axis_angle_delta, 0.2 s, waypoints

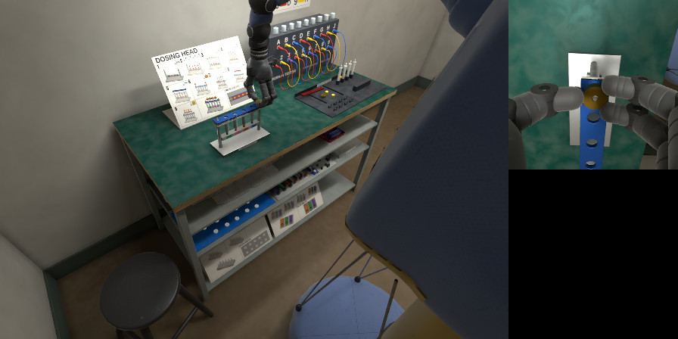R 716 -95 941, 0 0 -100, -100 9 0, 16, tips 0 -21 158, 15 17 160, -15 18 160. Base. Camera 25 554 1474, 54 -49 -68, -67 -74 -1

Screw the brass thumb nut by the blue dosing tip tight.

position: -0.1 0.0 -0.1; rotation: 0.00 0.00 -1.00 24.3; gripper: 0.1; thumb: 0.0 0.4 -0.2; index: 0.0 -0.3 -0.1; middle: 0.0 -0.2 -0.1
base: 0.0 0.0 0.0
